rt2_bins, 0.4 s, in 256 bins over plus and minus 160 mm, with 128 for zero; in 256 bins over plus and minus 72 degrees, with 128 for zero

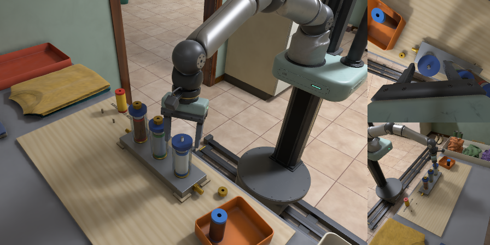R 780 38 171, 15 8 -98, 48 -88 0, 72. Base. Camera 1174 450 688, -54 -56 -63, -73 69 1

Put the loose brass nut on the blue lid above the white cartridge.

0 124 136 161 124 130 147 158 128 128 128
